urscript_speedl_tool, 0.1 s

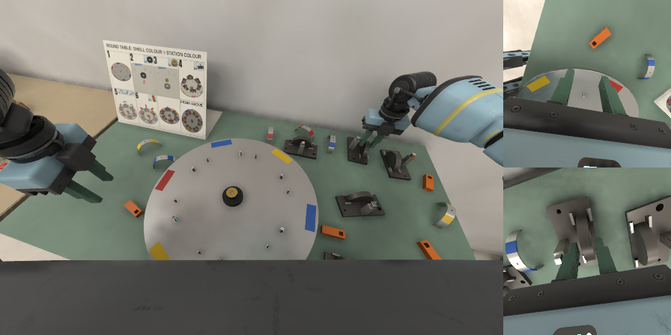R 423 442 430, 1 100 0, 95 -1 -30, 26. L -314 303 170, -1 100 1, -4 -1 100, 40. Base. Head 0 54. Camera 1311, 0 81 59, 100 0 0

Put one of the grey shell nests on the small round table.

speedl(in_tool([0.000, 0.000, 0.037, 0.00, 0.00, 0.00]), a=5) # right
rq_move(194) # right
speedl(in_tool([0.000, 0.000, 0.000, 0.00, 0.00, 0.00]), a=5) # left
rq_move(162) # left
set_base([0.000, 0.000, 0.00])
set_head([0.00, 0.00])
